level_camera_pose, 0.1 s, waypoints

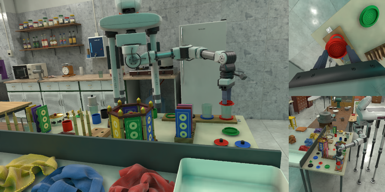R 418 300 1006, 0 100 0, -64 0 -77, 59. Base. Camera 416, -2 24 97, 100 8 0
R605575502500600500436500423059 B500500500

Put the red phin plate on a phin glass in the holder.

R605576502500600501436501423054
